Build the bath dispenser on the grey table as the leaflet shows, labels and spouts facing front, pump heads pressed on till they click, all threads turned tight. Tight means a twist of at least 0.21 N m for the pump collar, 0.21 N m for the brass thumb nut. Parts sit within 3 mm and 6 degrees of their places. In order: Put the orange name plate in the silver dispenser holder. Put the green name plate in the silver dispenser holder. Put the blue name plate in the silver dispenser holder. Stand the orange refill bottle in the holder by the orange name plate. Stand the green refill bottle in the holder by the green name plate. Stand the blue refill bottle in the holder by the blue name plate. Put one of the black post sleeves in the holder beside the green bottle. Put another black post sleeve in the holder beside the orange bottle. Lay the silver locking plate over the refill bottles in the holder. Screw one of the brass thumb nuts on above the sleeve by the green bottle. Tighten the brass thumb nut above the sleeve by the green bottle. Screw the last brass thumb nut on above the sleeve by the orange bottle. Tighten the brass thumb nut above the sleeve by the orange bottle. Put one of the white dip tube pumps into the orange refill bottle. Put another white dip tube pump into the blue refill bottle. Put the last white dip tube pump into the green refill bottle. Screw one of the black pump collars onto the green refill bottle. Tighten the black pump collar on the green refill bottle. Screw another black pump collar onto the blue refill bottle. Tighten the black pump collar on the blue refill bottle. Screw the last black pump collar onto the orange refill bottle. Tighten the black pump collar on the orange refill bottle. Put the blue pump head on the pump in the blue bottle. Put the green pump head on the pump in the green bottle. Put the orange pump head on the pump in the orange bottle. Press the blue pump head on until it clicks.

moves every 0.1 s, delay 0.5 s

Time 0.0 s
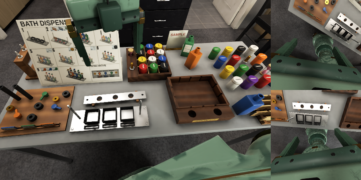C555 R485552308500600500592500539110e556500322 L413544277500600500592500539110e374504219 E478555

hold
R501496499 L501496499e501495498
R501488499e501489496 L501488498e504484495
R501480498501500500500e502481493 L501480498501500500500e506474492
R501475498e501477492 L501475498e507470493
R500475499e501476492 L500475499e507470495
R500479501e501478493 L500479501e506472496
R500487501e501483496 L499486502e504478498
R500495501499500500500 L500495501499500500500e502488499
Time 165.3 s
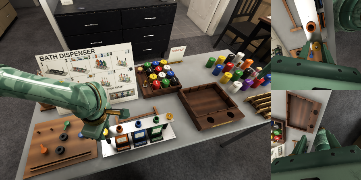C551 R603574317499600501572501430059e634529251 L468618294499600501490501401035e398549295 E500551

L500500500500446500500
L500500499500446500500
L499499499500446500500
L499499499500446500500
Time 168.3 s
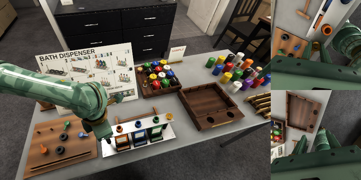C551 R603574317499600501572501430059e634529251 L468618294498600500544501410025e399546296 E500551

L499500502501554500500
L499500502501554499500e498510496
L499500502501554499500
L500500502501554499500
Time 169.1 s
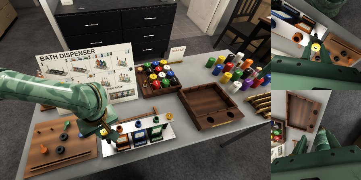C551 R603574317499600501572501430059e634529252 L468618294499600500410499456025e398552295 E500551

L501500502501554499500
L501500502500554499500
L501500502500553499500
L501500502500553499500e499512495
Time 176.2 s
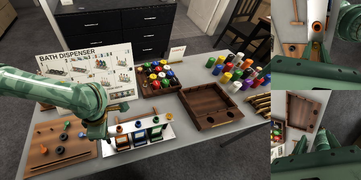C551 R603574317499600501572501430059e634529251 L469618294499600501500501400025e399548296 E500551

L499500502501552500500
L499500503501552499500
L500500503501551499500
L500500503501551499500
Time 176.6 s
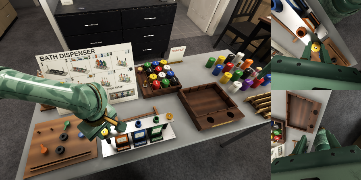C551 R603574317499600501572501430059e634529251 L469618294499600500432499427025e398551295 E500551

L500500503501548499500
L500499503501542499500
L501499503501530499500
L501499502501515499500
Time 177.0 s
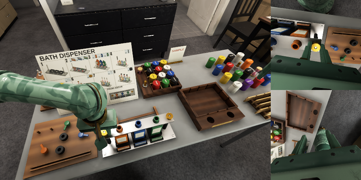C551 R603574317499600501572501430059e634529251 L468618294499600500400499494025e398554294 E500551

hold
hold
L501499502501508500500e499505498
L501499502501514499500
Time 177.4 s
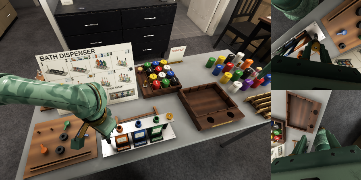C551 R603574317499600501572501430059e634529251 L468618294498600500419499558025e397556293 E500551

L501499502501511499500
hold
hold
L500500500500500500500
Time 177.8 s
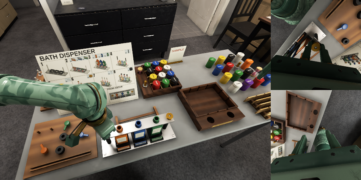C551 R603574317499600501572501430059e634529251 L468618294499600500427499568025e397557293 E500551

hold
hold
hold
hold
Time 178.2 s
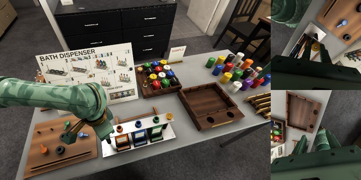C551 R603574317499600501572501430059e634529251 L468619294499600500436499577025e397559292 E500551

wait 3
L500500500500500500512
hold
hold
L499493501
L497483503501500500500
L484478510501496500500
L467481519500490500500
L453485527500486500500
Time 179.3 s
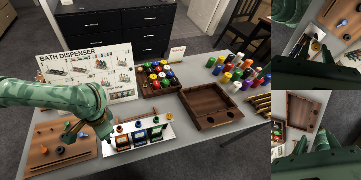C551 R603574317499600501572501430059e634529251 L468619294499600500436499577037e397559292 E500551

L446488531500484500500
L444489532500483501500
L444491532500483501500
L444492532500483501500
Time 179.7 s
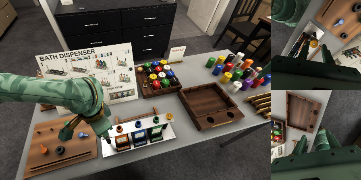C551 R603574317499600501572501430059e634529251 L465613296499600501434499575037e394554292 E500551

L443493533500483500500
L443493533500483500500
L443494533500483501500
L444495533501483501500
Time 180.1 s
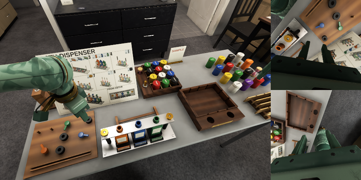C551 R603574317499600501572501430059e634529251 L444608307499600500419499559037e379548279 E500551

L444496533501483501500
L444497532500483501500
L444498532500483501500
L451502529501485501500
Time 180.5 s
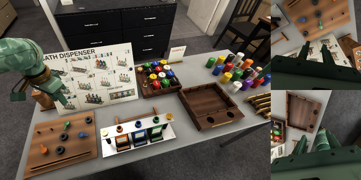C551 R603574317499600501572501430059e634529251 L420604321500600499407500537037e371545268 E500551

L462506522501488501500
L477506513501493501500
L491503506
hold
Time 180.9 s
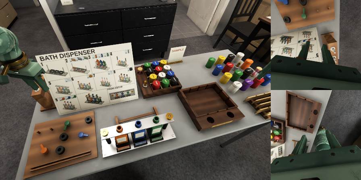C551 R603574317499600501572501430059e634529251 L396603334500600499401500513037e370545267 E500551

L501500500500500501500
hold
L501500500500500500489
hold
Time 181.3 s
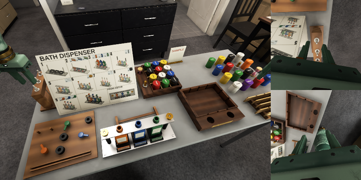C551 R603574317499600501572501430059e634529251 L379604342500600499400500495037e373546271 E500551

hold
hold
hold
L499505500
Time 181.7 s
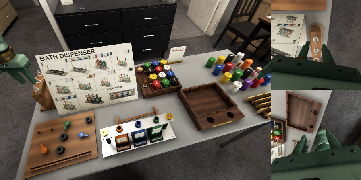C551 R603574317499600501572501430059e634529251 L379604343499600499400499495037e373546271 E500551

L499514501
L499521501
L499522500e502505502
L500520499
L500518499
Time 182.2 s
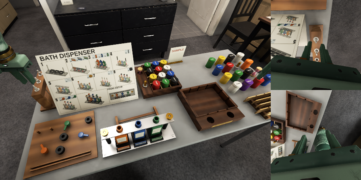C551 R603574317499600501572501430059e634529251 L379604343499600499400499495026e373546272 E500551

L500513499
hold
L500500500
hold
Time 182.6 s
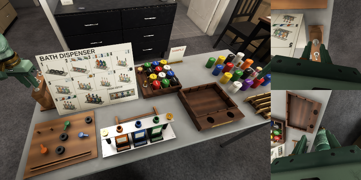C551 R603574317499600501572501430059e634529251 L379612343500600499400500495026e374549272 E500551

L500500499500500500474
hold
hold
L500500500
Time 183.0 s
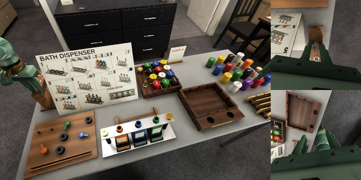C551 R603574317499600501572501430059e634529251 L379617343499600499400499495026e375551273 E500551

hold
L500491500
L500477500
L500463500
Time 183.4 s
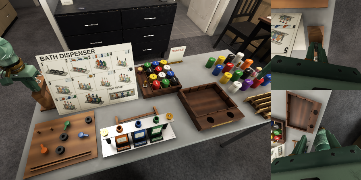C551 R603574317499600501572501430059e634529251 L379617343499600499400499495011e374551273 E500551

L501456500
L501453500
L500452500
L510457495500505501500
L526466487500514501500
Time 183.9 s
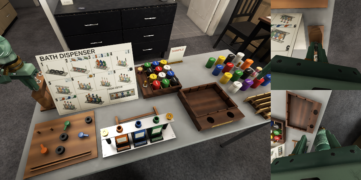C551 R603574317499600501572501430059e634529251 L379613343499600499400499495011e374549272 E500551

L542476480499522500500
L553484474498527499500e497491495
L560489471498531499500
L562492470499532499500
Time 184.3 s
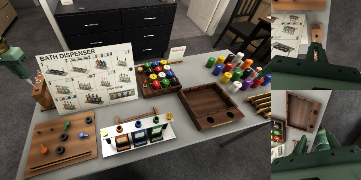C551 R603574317499600501572501430059e634529251 L379594343499600500400499495011e373542272 E500551

L562494470499532499500
L562496470499532500500
L562497470499532500500
L563497470498532499500
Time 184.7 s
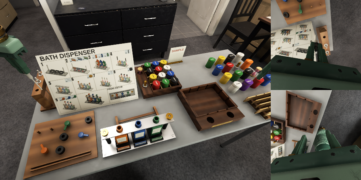C551 R603574317499600501572501430059e634529251 L394583337498600500403498523011e371538269 E500551

L562498470498532499500
L562499470499532499500
L562501470499533499500
L562502470499533499500
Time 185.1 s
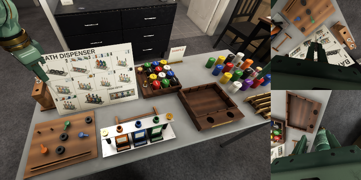C551 R603574317499600501572501430059e634529251 L420581325498600500423498564011e373537273 E500551

L562503470499532499500
L561504470500531499500
L552506474500527499500
L540508480499521499500
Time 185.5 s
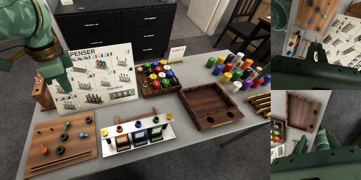C551 R603574317499600501572501430059e634529251 L446580314498600500459499591011e383536284 E500551

L524507487499513499500
L510504494
hold
hold
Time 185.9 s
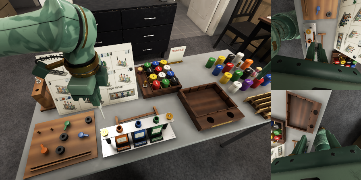C551 R603574317499600501572501430059e634529251 L471581303497600501504500600011e402537298 E500551

L500501500
L499509500
L498518501501500499500
L498527501
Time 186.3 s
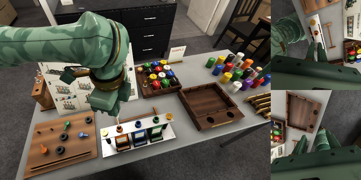C551 R603574317499600501572501430059e634529251 L483584297498600500524500597011e413540303 E500551

L499532500
L500535500
L500535500
L500530499
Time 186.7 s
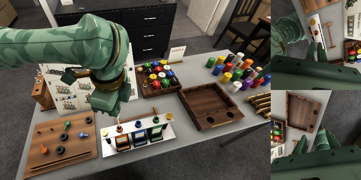C551 R603574317499600501572501430059e634529251 L483585297498600500524500597011e413541303 E500551

L500523499
L500518500
L500515500
L500513500
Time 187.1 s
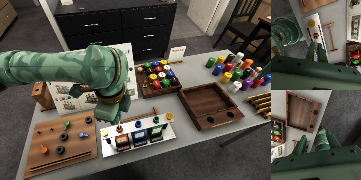C551 R603574317499600501572501430059e634529251 L482598298499600501525500597011e412553301 E500551

L500510499
L499506499
hold
hold
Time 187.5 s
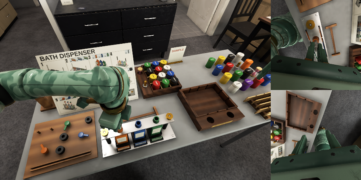C551 R603574317499600501572501430059e634529251 L482609298498600501525499597011e411562299 E500551

hold
L500500500500500500515
hold
hold
